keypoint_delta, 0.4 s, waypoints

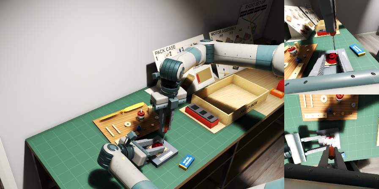R 123 690 805, 0 100 0, 91 0 42, 17. L 99 787 802, 70 37 61, 66 0 -75, 45. Base. Camera 835, 3 56 83, 100 -5 0

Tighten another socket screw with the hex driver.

R504500500531500496469500504 L500501500500500500500500500 B500500500
